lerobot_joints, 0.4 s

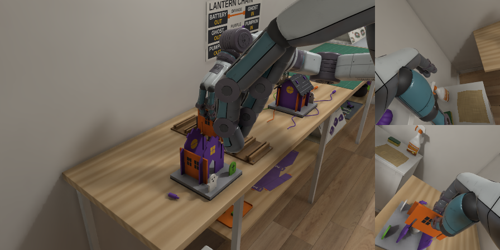R joints 90 40 -54 95 87 -70 -20, 773 -79 220, 5 10 -99, 39 91 11, 0, tips 22 48 153, 30 67 154, 6 69 154. L joints 43 91 26 110 94 -97 21, 504 545 524, 0 0 -100, -100 0 0, 119, tips 21 14 152, 30 -130 154, 6 -130 154. Torso joints 470. Base. Camera 528 810 667, 31 -83 -47, -94 -34 -2
{"right_j1.pos": 90.4, "right_j2.pos": 39.5, "right_j3.pos": -53.7, "right_j4.pos": 95.2, "right_j5.pos": 87.3, "right_j6.pos": -70.1, "right_j7.pos": -20.2, "right_grip.pos": 0, "right_thumb_x.pos": 21.6, "right_thumb_y.pos": 47.7, "right_thumb_z.pos": 152.5, "right_index_x.pos": 30.0, "right_index_y.pos": 67.4, "right_index_z.pos": 154.2, "right_middle_x.pos": 5.7, "right_middle_y.pos": 68.5, "right_middle_z.pos": 154.0, "left_j1.pos": 43.4, "left_j2.pos": 90.9, "left_j3.pos": 25.7, "left_j4.pos": 110.4, "left_j5.pos": 93.7, "left_j6.pos": -97.3, "left_j7.pos": 21.0, "left_grip.pos": 100, "left_thumb_x.pos": 21.4, "left_thumb_y.pos": 13.5, "left_thumb_z.pos": 151.9, "left_index_x.pos": 29.9, "left_index_y.pos": -129.6, "left_index_z.pos": 153.6, "left_middle_x.pos": 5.8, "left_middle_y.pos": -130.1, "left_middle_z.pos": 154.5, "t1.pos": 469.9, "forward.pos": 0.0, "left.pos": 0.0, "turn_left.pos": 0.0}

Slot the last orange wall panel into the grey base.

{"right_j1.pos": 88.7, "right_j2.pos": 39.8, "right_j3.pos": -54.2, "right_j4.pos": 95.3, "right_j5.pos": 86.6, "right_j6.pos": -68.6, "right_j7.pos": -21.0, "right_grip.pos": 0, "right_thumb_x.pos": 23.6, "right_thumb_y.pos": 64.2, "right_thumb_z.pos": 146.4, "right_index_x.pos": 29.1, "right_index_y.pos": 56.7, "right_index_z.pos": 149.7, "right_middle_x.pos": 6.1, "right_middle_y.pos": 63.5, "right_middle_z.pos": 151.7, "left_j1.pos": 43.4, "left_j2.pos": 90.9, "left_j3.pos": 25.7, "left_j4.pos": 110.4, "left_j5.pos": 93.7, "left_j6.pos": -97.3, "left_j7.pos": 21.0, "left_grip.pos": 100, "left_thumb_x.pos": 21.4, "left_thumb_y.pos": 13.5, "left_thumb_z.pos": 151.9, "left_index_x.pos": 29.9, "left_index_y.pos": -129.6, "left_index_z.pos": 153.6, "left_middle_x.pos": 5.8, "left_middle_y.pos": -130.1, "left_middle_z.pos": 154.5, "t1.pos": 470.2, "forward.pos": 0.0, "left.pos": -0.1, "turn_left.pos": 0.0}
